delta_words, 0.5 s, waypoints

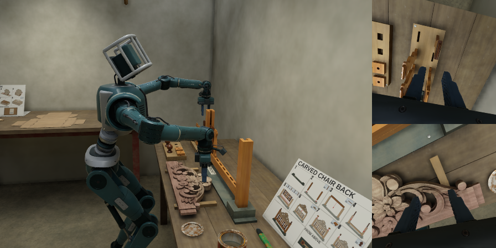R 96 579 1182, 1 100 0, -1 0 -100, 50. L 150 466 1965, 0 100 -2, 99 0 17, 30. Base. Camera 1419, 1 27 96, 100 -2 0

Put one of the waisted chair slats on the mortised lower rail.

R away 1 L left 2 down 36 away 29 tipaway 1 B500500500
